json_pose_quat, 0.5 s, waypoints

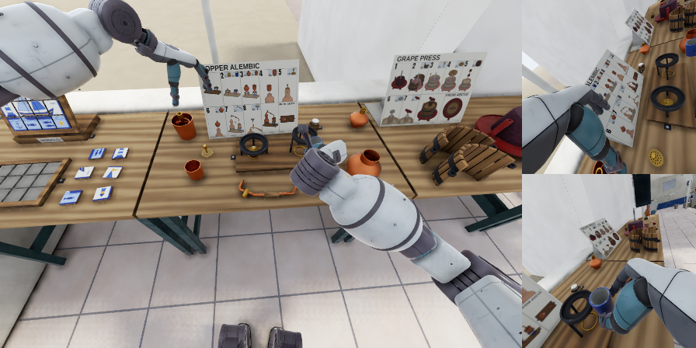R 657 -144 145, 68 23 -69, 31 -95 -1, 22, tips 21 29 153, 22 86 155, 9 55 79. L 788 302 252, -1 0 -100, -78 62 1, 112, tips 22 8 154, 33 -124 155, 9 -124 154. Base. Head 5 55. Camera 199 7 624, 58 5 -82, 9 -100 0
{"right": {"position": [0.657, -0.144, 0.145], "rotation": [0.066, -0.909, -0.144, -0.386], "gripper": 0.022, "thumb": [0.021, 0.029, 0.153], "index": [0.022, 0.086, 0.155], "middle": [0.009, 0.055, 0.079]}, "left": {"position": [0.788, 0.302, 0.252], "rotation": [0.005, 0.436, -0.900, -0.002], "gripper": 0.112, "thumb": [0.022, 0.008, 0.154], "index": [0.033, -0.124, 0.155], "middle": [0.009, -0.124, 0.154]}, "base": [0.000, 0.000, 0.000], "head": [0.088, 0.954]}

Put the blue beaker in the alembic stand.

{"right": {"position": [0.691, -0.127, 0.038], "rotation": [0.033, -0.920, -0.073, -0.382], "gripper": 0.007, "thumb": [0.023, 0.039, 0.151], "index": [0.024, 0.076, 0.153]}, "left": {"position": [0.845, 0.417, 0.139], "rotation": [0.004, 0.337, -0.942, -0.003], "index": [0.033, -0.125, 0.155]}}
